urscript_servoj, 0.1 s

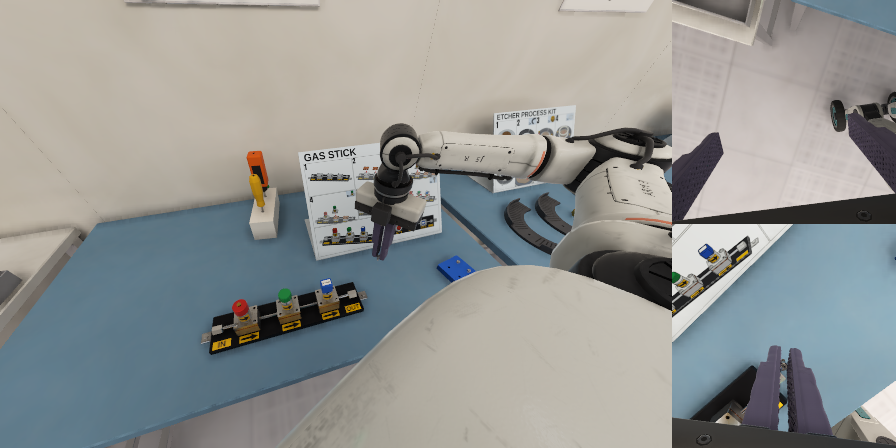R joints 88 86 -87 126 -90 91 -65, 334 -373 963, -1 -1 -100, -97 -25 1, 8. L joints 11 129 -2 91 129 -99 0, 329 501 1210, 0 0 -100, 0 -100 0, 128. Torso joints 393. Base. Head -41 41. Camera 133 -56 1370, 56 -50 -66, -66 -75 0
servoj([1.5274, 1.4986, -1.5123, 2.1967, -1.5661, 1.5930, -1.1285]) # right
rq_move(239) # right
servoj([0.1854, 2.2448, -0.0305, 1.5895, 2.2434, -1.7205, -0.0048]) # left
rq_move(0) # left
set_torso([0.393])
set_base([0.000, 0.000, 0.0000])
set_head([-0.7212, 0.7217])

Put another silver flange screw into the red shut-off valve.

servoj([1.5527, 1.3230, -1.5176, 2.1628, -1.5551, 1.6045, -0.9876]) # right
rq_move(245) # right
servoj([0.1861, 2.2442, -0.0315, 1.5888, 2.2439, -1.7207, -0.0057]) # left
set_base([0.000, 0.000, 0.0004])
set_head([-0.7196, 0.7210])
